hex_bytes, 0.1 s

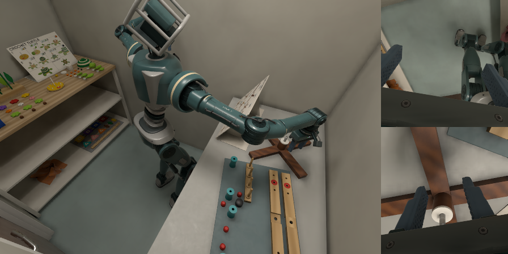R 516 732 576, -1 100 1, -95 0 -30, 49. L -177 514 1283, 0 100 1, 60 0 -80, 110. Base. Camera 865, 0 71 70, 100 0 0

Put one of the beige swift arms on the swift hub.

93F88980C7FB7F189B8E9800800800800800800000800800800
